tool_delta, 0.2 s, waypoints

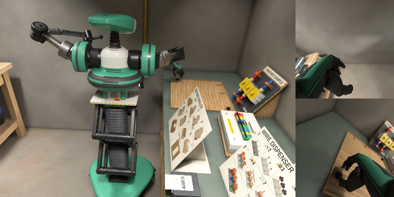R 290 771 1799, 0 100 0, 98 0 -19, 31, tips 16 26 123, 23 71 125, 6 72 125, -10 40 65, -21 39 59. L -453 576 1672, 1 100 1, 52 0 -85, 38, tips 15 -10 124, 16 -83 126, 7 -44 74, -10 -41 66, -21 -39 59. Base. Camera 826, 1 49 87, 100 -3 0

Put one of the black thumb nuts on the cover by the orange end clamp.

R500499509500500500512t499492501i501505500m500505500r500500500l500500500 L500500500500500500501t499500500i500499500m500500500r500500500l501500500 B500500500
